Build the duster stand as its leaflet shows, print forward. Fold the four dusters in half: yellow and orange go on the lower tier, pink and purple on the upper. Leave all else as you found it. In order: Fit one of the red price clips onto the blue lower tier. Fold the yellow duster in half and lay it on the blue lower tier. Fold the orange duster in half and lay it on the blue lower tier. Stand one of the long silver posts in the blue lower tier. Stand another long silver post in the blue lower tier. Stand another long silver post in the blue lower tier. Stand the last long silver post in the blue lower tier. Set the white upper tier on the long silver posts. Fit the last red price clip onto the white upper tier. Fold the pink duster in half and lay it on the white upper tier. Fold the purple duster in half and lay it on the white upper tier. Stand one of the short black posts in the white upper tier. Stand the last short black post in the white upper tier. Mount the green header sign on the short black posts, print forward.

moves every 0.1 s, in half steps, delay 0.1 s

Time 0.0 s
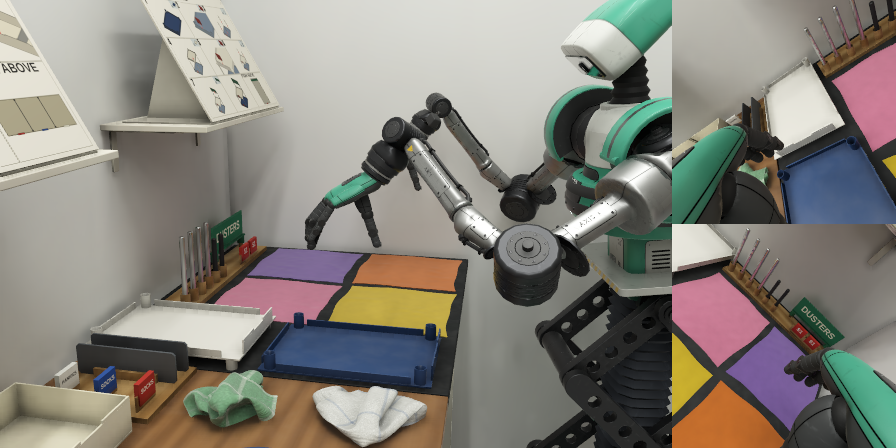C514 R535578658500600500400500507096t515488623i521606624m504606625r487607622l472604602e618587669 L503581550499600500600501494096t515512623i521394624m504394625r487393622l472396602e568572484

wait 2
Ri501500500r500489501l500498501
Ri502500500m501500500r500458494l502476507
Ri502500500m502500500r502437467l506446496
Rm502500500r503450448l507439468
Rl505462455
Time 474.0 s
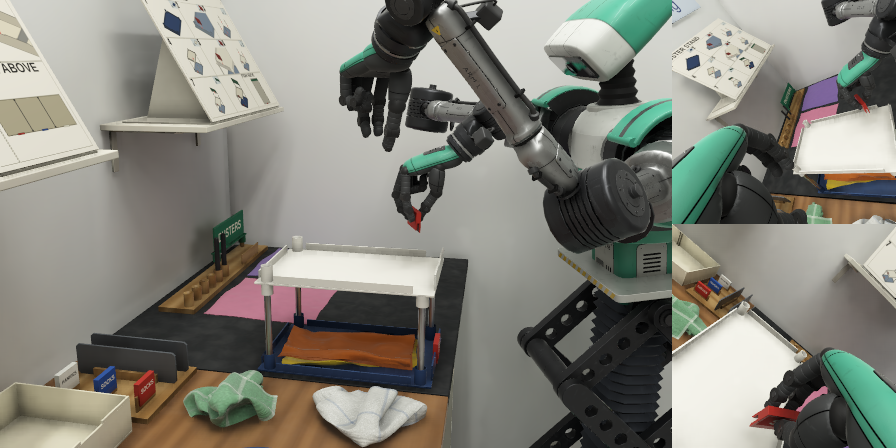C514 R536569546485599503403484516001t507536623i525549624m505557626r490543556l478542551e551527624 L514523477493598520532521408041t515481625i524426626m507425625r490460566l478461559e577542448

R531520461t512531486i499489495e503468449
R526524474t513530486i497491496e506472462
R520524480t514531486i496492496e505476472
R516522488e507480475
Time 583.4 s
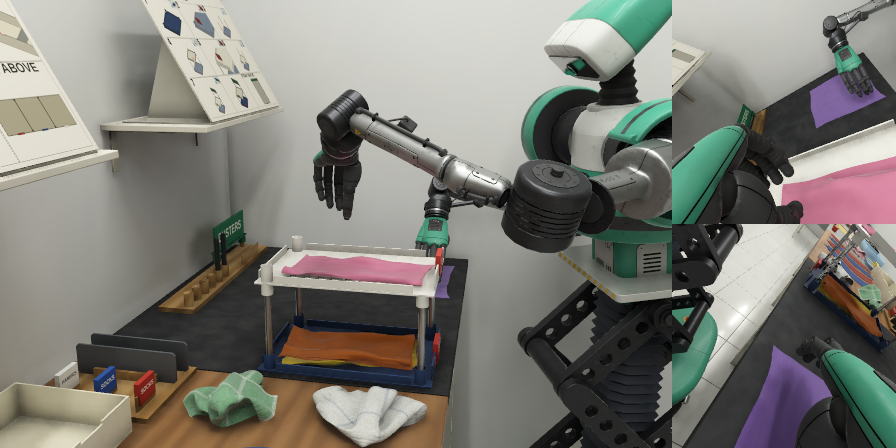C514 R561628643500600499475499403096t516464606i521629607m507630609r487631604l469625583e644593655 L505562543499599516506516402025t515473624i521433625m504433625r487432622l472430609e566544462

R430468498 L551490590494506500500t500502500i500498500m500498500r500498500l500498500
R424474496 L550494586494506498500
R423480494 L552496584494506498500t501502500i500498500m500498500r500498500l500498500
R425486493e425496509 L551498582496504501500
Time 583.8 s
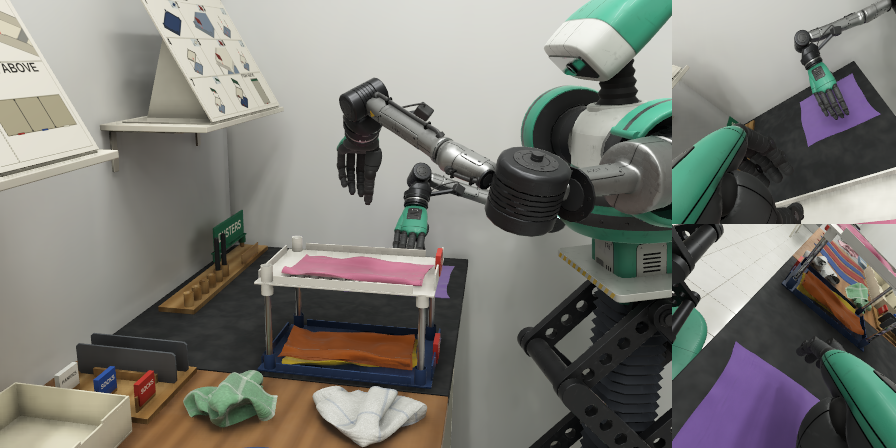C514 R547622643500600498475499403096t515464606i521629607m504630608r487631604l469625583e629592661 L515560561500599511501511401029t514475624i521431625m504431625r487430622l472428609e561541469

R429492494501500502500e431496502 L553500582496504501500t500502500i500498500m500498500r500498500l500498500
R432498492501498502500 L555510581496504499500i500499500m500499500r500499500
R432500490 L559520582496504499500t500502500i500498500m500498500r500499500l500498500
R432502490502498501500 L561532581496504501500i500499500m500499500r500499500e488496546
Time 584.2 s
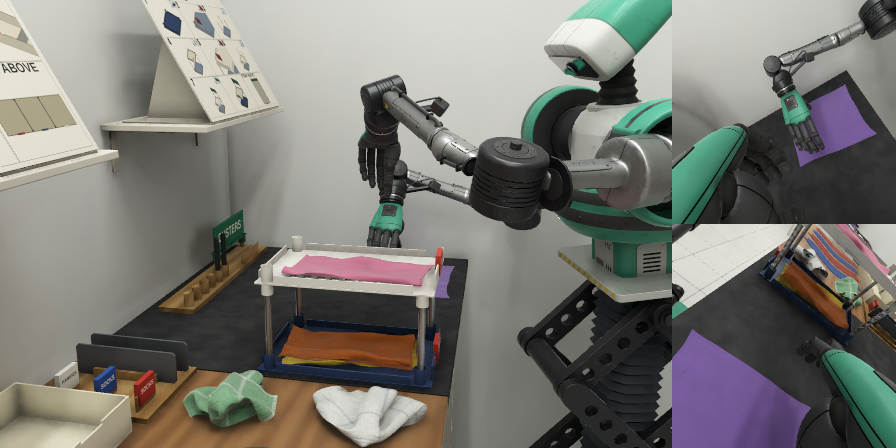C514 R532620641500600499476499403096t515464606i521629607m504630608r487631604l469625583e614591662 L526561578500600508498508400033t515477624i521429625m504429625r487428622l472426609e558539479

R433502488502498501500 L563542581498504501500t500502500i500498500m500498500r500498500l500498500e489498549
R439504488 L564552579498504501500i500499500m500499500
R445504489499498502500 L562558577498504499500t500502500i500498500m500498500r500498500
R455506490 L560564572498504499500i500499500
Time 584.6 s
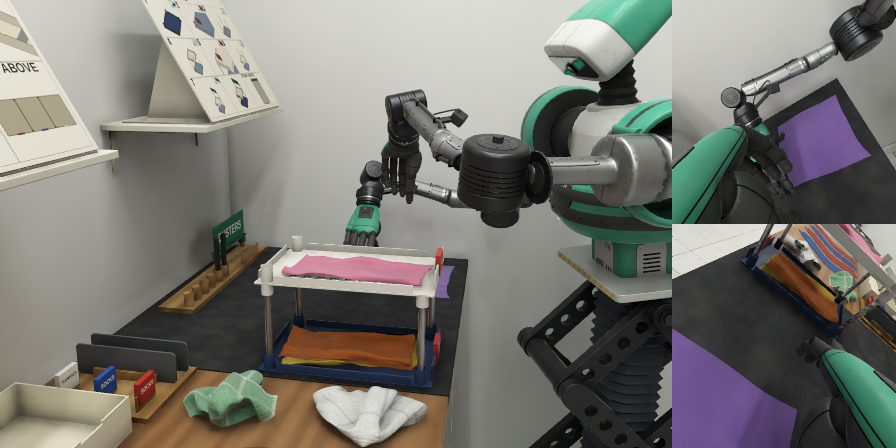C514 R519621639501600500477500403096t515464606i521629607m504630608r487631604l469625583e601589660 L538569595500600505495505400037t515479624i521427625m504427626r487427622l472424609e555539490

R463506492502498501500 L555568566496502499500t500502500i500498500m500498500r500498500l500498500
R473506493 L546570560496502501500i500499500
R481502495 L540570552498504501500e504520549
R488500497499500502500 L530572543e504524538
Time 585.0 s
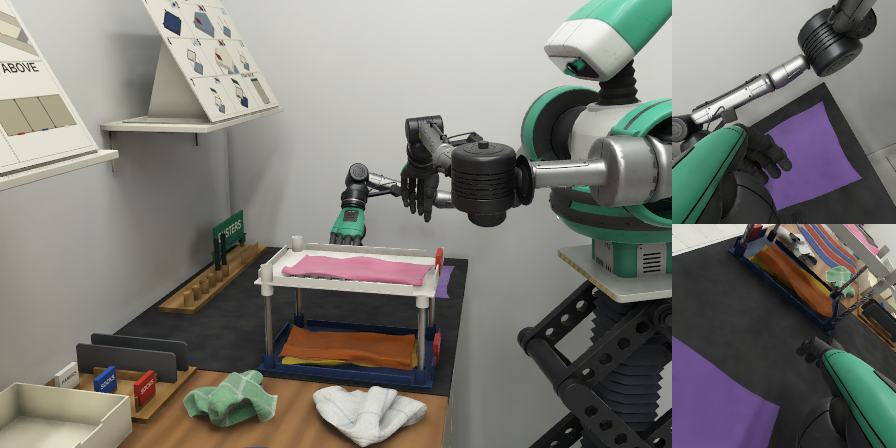C514 R511622637501600500478501402096t515464606i521629607m504630608r487631604l469625583e593588657 L549583610500600502493502400040t515481624i521425625m504425626r487425622l472423609e555543502

R496500499 L526576536e505530535
L521586530500500500500e508538531
L517588529e513554528
L514588524e519566524
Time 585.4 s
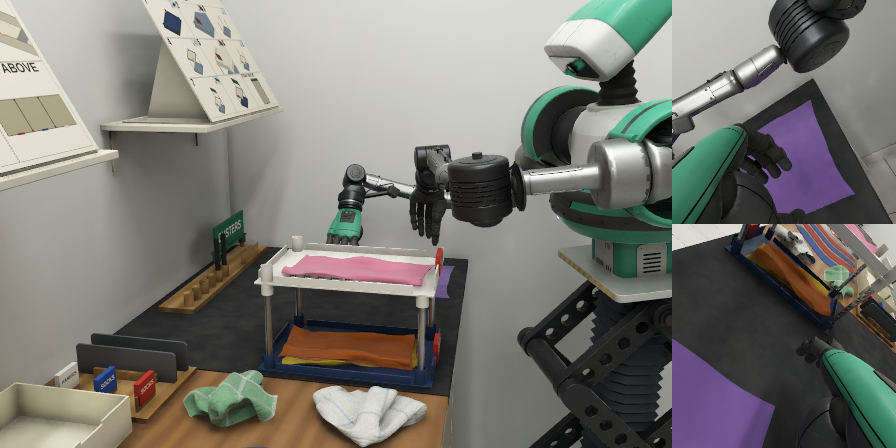C514 R509623637500600500478500402096t515464606i521629607m504630608r487631604l469625583e591588656 L555599618500600501492501400041t515481624i521425625m504425626r487424622l472422609e556549510

L512584518e522572518
L507568512e524562512
L506558508e518548509
L503544505e515532506
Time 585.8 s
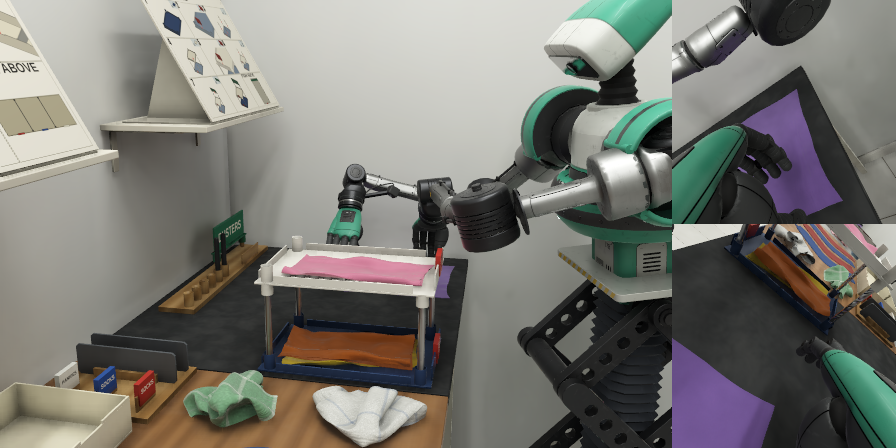C514 R509623637500600500478500402096t515464606i521629607m504630608r487631604l469625583e591587656 L557616622500600501492501400041t515481624i521425625m504425626r487424622l472422609e560563514

L501534502e512526503
L499516502e508516502
L500506500
hold
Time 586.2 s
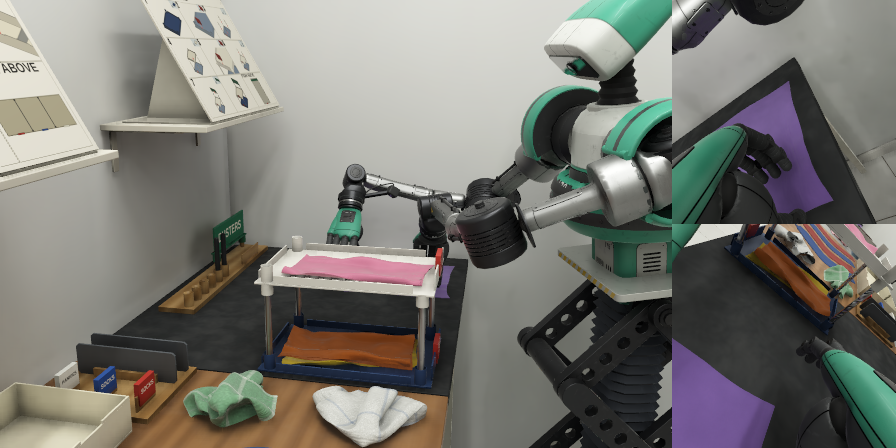C514 R509623637500600500478500402096t515464606i521629607m504630608r487631604l469625583e591588656 L557624623500600501492501400041t515481624i521425625m504425626r487424622l472422609e562569515

hold
Rt500501501i500499501
Rt500505505i500494506m500497503r500499501
Rt501512511i500489511m500490509r500493507l501497504
Rt500519514i500483513m500483513r500489510l501490511
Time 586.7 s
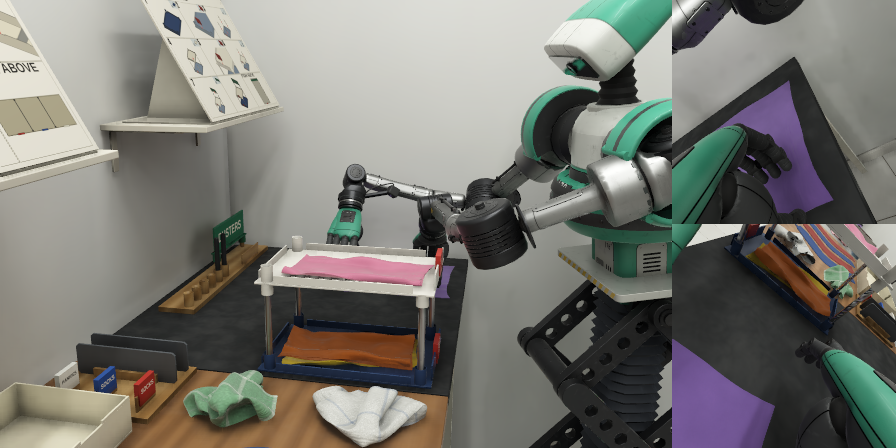C514 R509623637500600500478500402096t515466609i521626611m504628610r487630605l469625583e591588656 L557624623500600501492501400041t515481624i521425625m504425626r487424622l472422609e562569515

Rt499518511i500484510m500481512r500480514l501487514
Rt501513507i500487507m500486509l502485513
Rt501506503m500492504r500488507l501490508
Rt500503501l501493505
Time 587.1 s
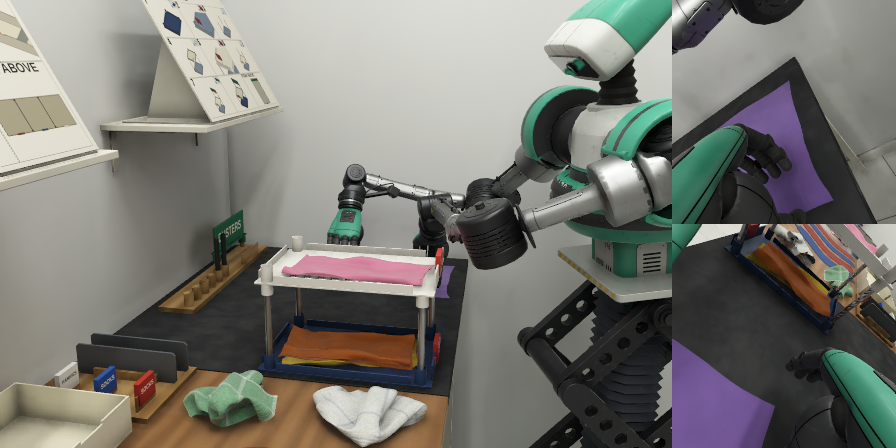C514 R509623637500600500478500402096t516486623i521608623m504608625r487610620l471608600e591588656 L557624623500600501492501400041t515481624i521425625m504425626r487424622l472422609e562569515

hold
Le496490501
Le489472501
Le484458504
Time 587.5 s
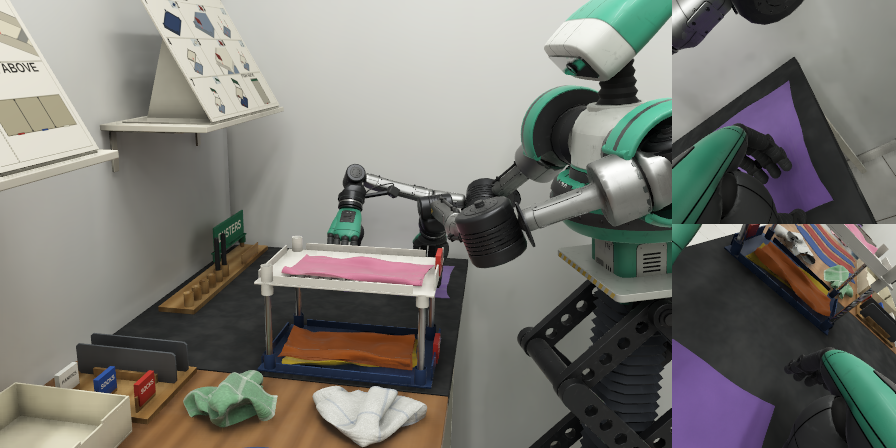C514 R509623637500600500478500402096t515488623i521606624m504606625r487607622l472604602e591588656 L557624623500600501492501400041t515481624i521425625m504425626r487424622l472422609e562568515

Le484454504
hold
hold
hold
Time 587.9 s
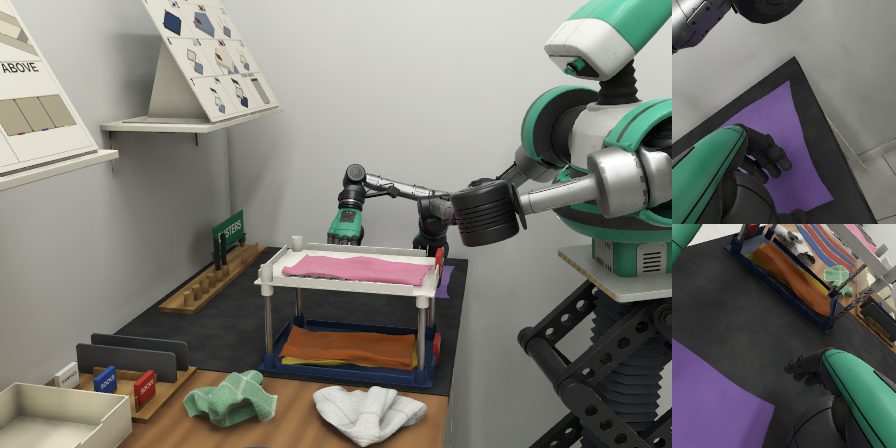C514 R509623637500600500478500402096t515488623i521606624m504606625r487607622l472604602e592587656 L557624623500600501492501400041t515481624i521425625m504425626r487424622l472422609e559560516

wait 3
Rt500501500i500498500m500499500r500498500
Rt500502501i500497501m500497500r500497500l500499501 L502502499e502510499
R501500498 L502504499e505518497
R501500496t500504501i500497501m500497500l500499501 L502504499500502500500e507520498
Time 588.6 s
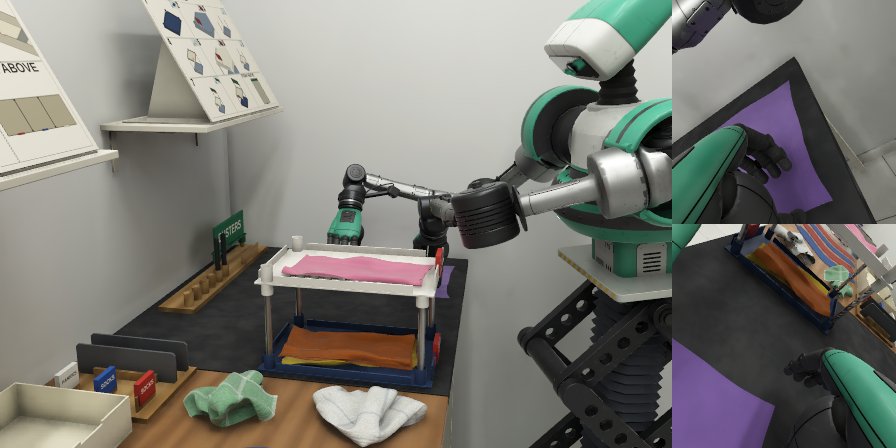C514 R509623637500600500478500402096t515489623i521604625m504604625r488604622l472603603e591587656 L558624623500600501492501400041t515481624i521425625m504425626r487424622l472422609e560561516

R503500497500498500500t500506501i500496501m500499500r500497500l500498501 L502504499e507518498
R503500497t500510502i500494501m500499500r500494500l500495503 L504506499e507518498
R503500495t499503500i500496500m500495500r500496500l500498501 L506510500500502500500e507520498
R502500494t499502500i500499500m500498500r500495500l500497501 L506508500e509520498
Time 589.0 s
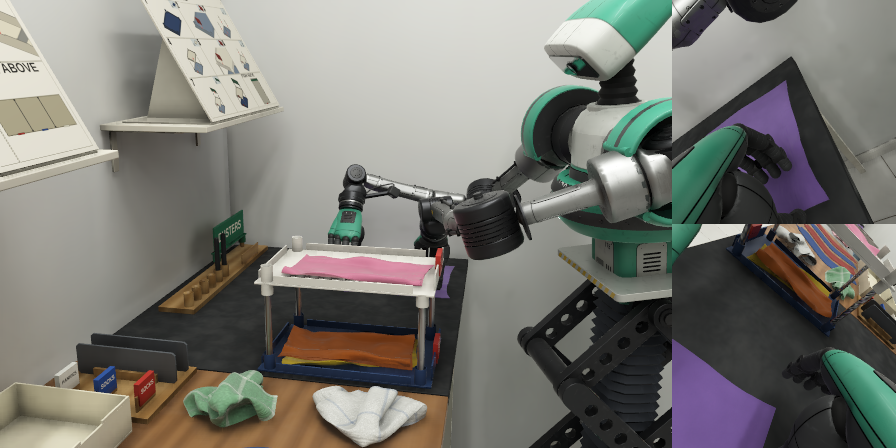C514 R509623636500600500479500402088t516497625i521598626m504603625r488600622l472599605e592588656 L558625622500600501491501400041t515481624i521425625m504425626r487424622l472422609e561565515

R501502496500498500500t500507501i500498501m500497501r500496500l500497501 L504508499500502500500e509520498
R501502496t500502499i500497499m500496500l500498501 L502508499e509518498
R502504494500498500500t500502499i500495499m500494500r500496500l500495502 L502512499500502500500e508520500
R501504496500498500500t500502499i500492499m500490500r500496500l500493503 L502510501e508518500
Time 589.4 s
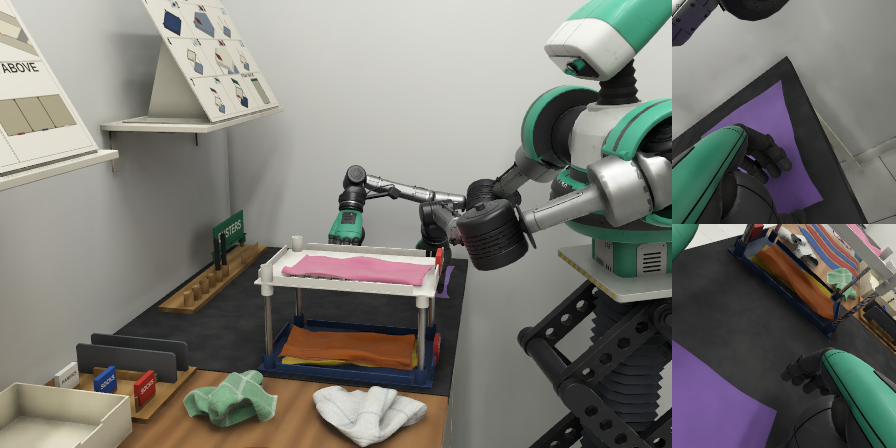C514 R510623635500600500480500402079t515501625i521594626m504597625r488595622l472596606e592588656 L559627622500600501489501401041t515481624i521425625m504425626r487424622l472422609e563569515

R501506496t500504500i500495500m500494500r500496500 L502510501e508514500
R501506498500498500500t500505500i500494500m500494500r500494500l501494501 L502508501500502500500
R502506499t500505500i500495500m499495500l501495500 L500508500
R502508499t500506500i500495500m499493500r500494500l500495500 L500510500
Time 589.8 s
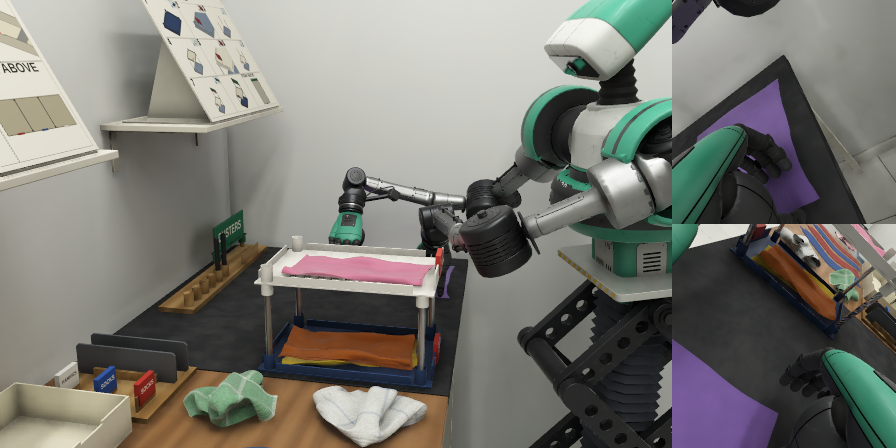C514 R510625634500600500482500402068t515505624i521587625m504589625r488589622l473587609e592588656 L559629622500600501488501401041t515481624i521425625m504425626r487424622l472422609e564572515

R501508498500498500500i500495500m500495500r500495500l500495500 L500510500
R501510498t500506500i500495500m500495500r500493500l500495500 L500510500e506514500
R501510498i500495500m500495500l500495500 L500508500e508514500
R500512500t500504500i500495500m500495500r500495500 L500508500
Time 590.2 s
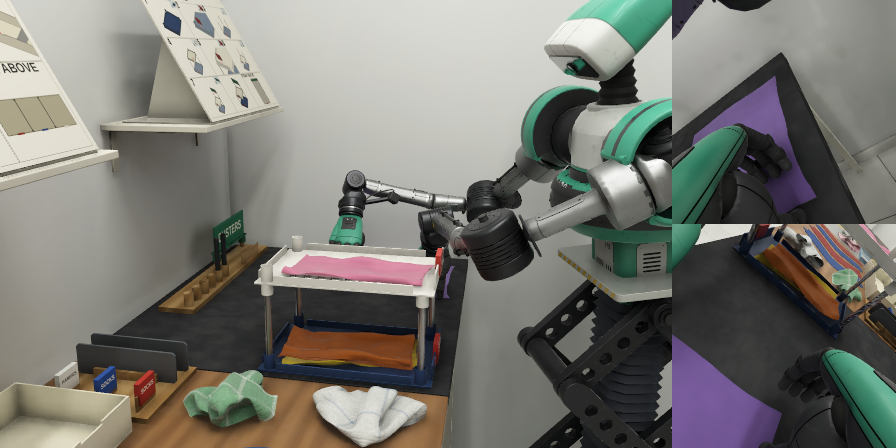C514 R510627634500600500482500402055t515512624i521581625m504582625r488582622l473581609e592589655 L559631623501600501488501401041t515481624i521426625m504425625r487424622l472422609e565573516

R500520500t500504500i500496500m500495500r500495500l500498500 L501510498
R500532500500498500500t500504500i500497500m500496500
R500534500t500501500i500499500m500499500 L501512498
R498528501t500505500i500497500m500498500
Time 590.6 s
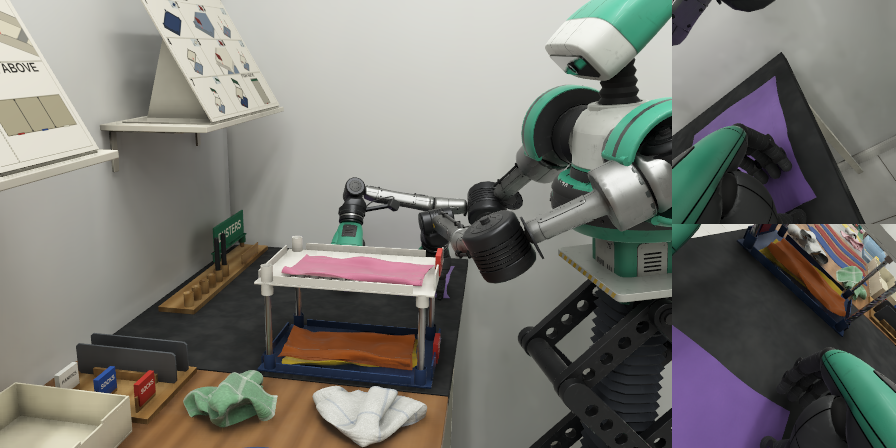C514 R510631634500600500483501401045t515516624i521576625m504576625r488576622l473578609e592589654 L559631623500600501488501401041t515481624i521426625m504425625r487424622l472422609e566574516

R500516500t500502500i500499500m500499500 L501514498i500499500
Rt500505500i500498500r500495500l500495500 L501514498500500500500
R499512502t500512498i500494499m500497499r500494500l500494500
Rt500503500i500499500m501500500r500501500l500501500
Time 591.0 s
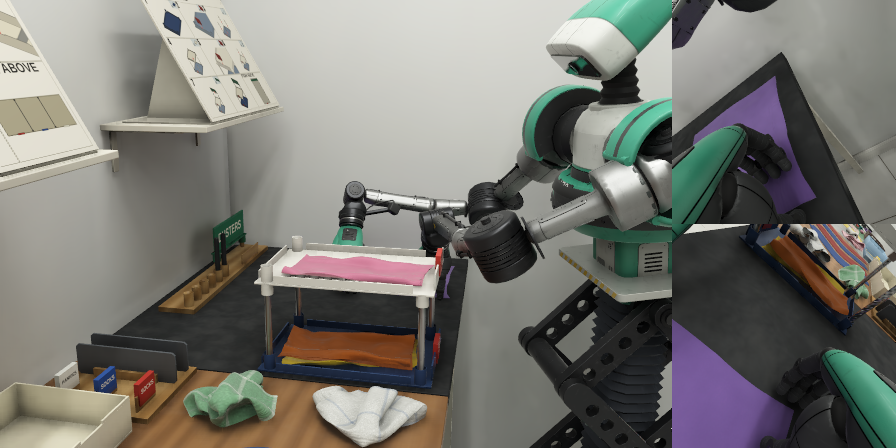C514 R510633634500600500483500401044t515516625i521575625m504575625r488573622l473575609e592590654 L559631623500600502488502401041t514481624i521426625m504425625r487424622l472422609e566574516

Rt500501500i500497500m500498500r500498500l500498500 Lt501498500i500502500m500503500r500503500l500503500
Rt500499500i500496500m500496500r500495500l500495500 Lt501496500i500504500m500505500r500505500l500505500
Ri500495500r500494500l500495500 Lr500505500l501505500
Rm500495500r500494500l500495500 Li500505500m500505500r500505500l501505500
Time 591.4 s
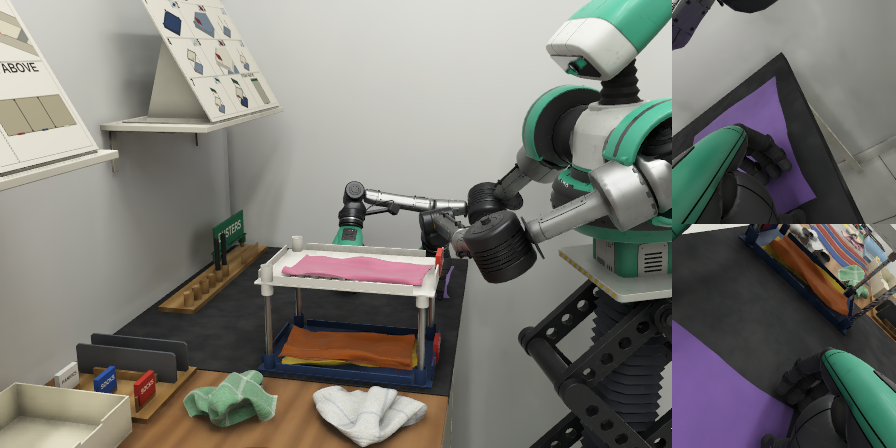C514 R510633634500600500483500401041t515517624i521575625m504571625r488569622l472571609e592590654 L559631623500600502488502401040t514482624i521427625m504426625r487428622l472426609e566574516

Ri500495500m500496500r500494500l500495500 Lt501495500i500505500m501500500r500505500l500505500
Ri500495500m500496500r500494500l500495500 Li500505500r500505500l500505500
Rm500496500r500494500l500495500 Lt501499500i500506500r500506500l500505500
Ri500494500m500496500r500494500l500495500 Lt501499500i500502500m500501500r500503500l500502500
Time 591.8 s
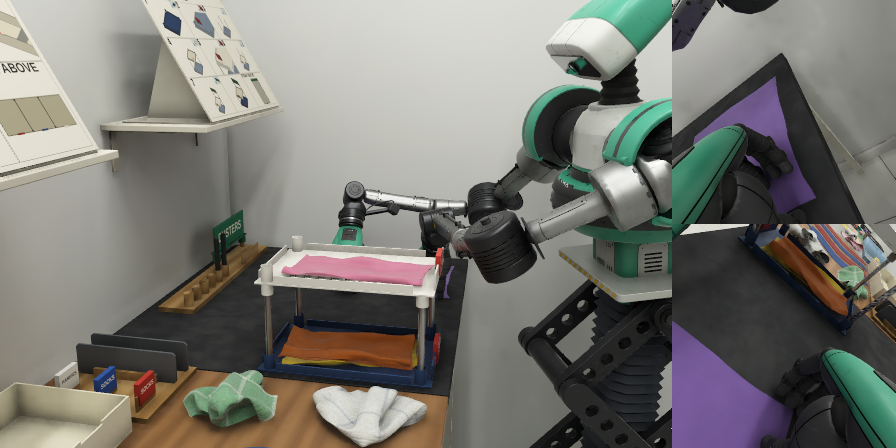C514 R510633633500600500483500401038t515517624i521574626m504566625r488562622l472565609e592590654 L559631623500600502488502401039t514481624i521429626m504426626r487434622l472432609e566574516

Rm500496500r500494500l500495500 Lt501488498i500507498m500504499r500499500l500499500
Ri500493499m500496500r500494500l500495500 L499514498t503472493i500515496m500508498r500498500
Ri500493499m500496500r500494500l500495500 Lt505459485i499523492m500511496l500499500
Rm500496500r500494500l500495500 Lt505458483i499520493m500510497r500501500l500501500
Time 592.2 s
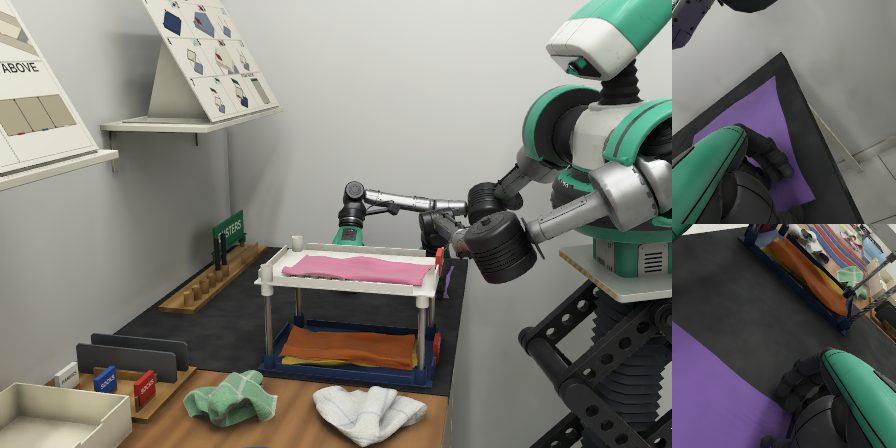C514 R510633633500600499483499401036t515516624i521573626m504561625r488554622l472559609e592590654 L559632622500600502488502401018t515468622i521438624m504432624r487435622l472432609e566575516

Rm500496500r500494499l501495500 Lt503477489i499515495m500510498r500504500l500504500
Rm500495500r500495499l501494500 Lt503485493i500515495m500507499r500505500l500505500
R501512504m500495500l500494500 Lt504484492i500516494m500507499r500505500l500506500
Rm500495500 Lt504483490i499518493m500507498r500506500l500506500
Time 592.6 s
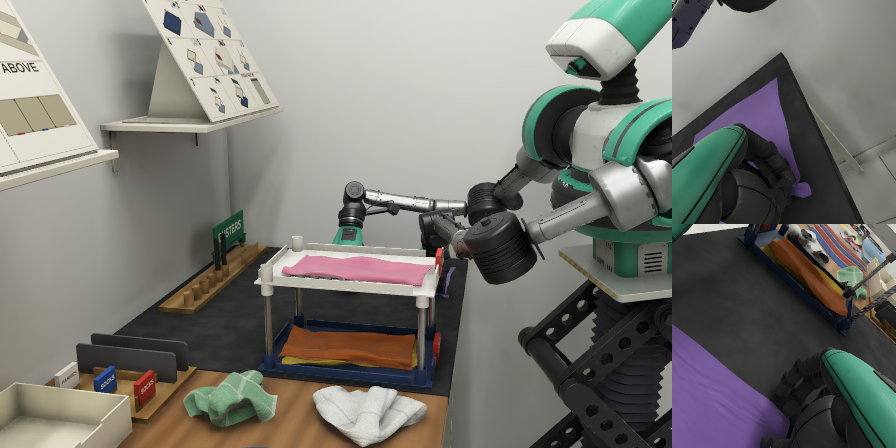C514 R510633633500600499483499401033t515516624i522573626m504556625r488547621l472552609e592590654 L559632623500600502488502401000t516450617i521444623m504441622r487439622l472437609e566575516

Ri499498499m500495500 Lt504482490i498518493m500507499r500505500l500505500
Rm500495500 Li498519493r500504500l500504500
Rm500495500 Lt505481489i498520492m500505499r500504500l500504500
Rt500513499i500496500m500498499r500510500l500507500 Lm500506498r500504500l500504500
